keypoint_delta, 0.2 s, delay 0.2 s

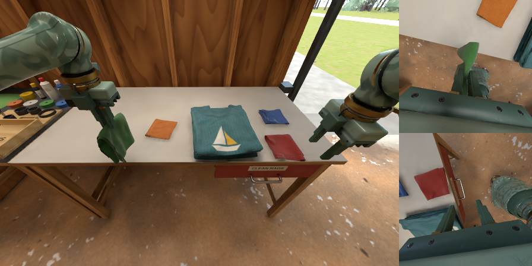R 335 294 260, -1 100 9, 0 9 -100, 48. L -272 267 328, 0 100 0, 100 0 1, 12. Base. Head 0 43. Camera 1307, 0 68 73, 100 0 0

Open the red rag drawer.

R500500500 L500500500495500500505500500 B458426500
